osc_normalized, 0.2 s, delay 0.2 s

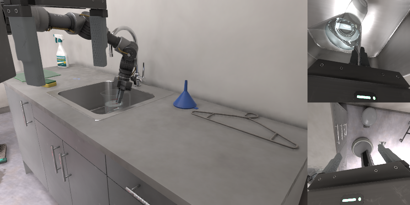R 461 -239 1254, 0 0 -100, -42 -91 0, 110. L 392 618 883, -26 -17 -95, 66 -75 -5, 6. Camera 566 -544 1317, 2 93 -36, 100 -2 1

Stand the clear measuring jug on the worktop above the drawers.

[0.000, 0.000, 0.000, 0.000, 0.000, 0.000, -1.00, 0.026, -0.035, 0.012, 0.008, -0.014, 0.074, 0.99]
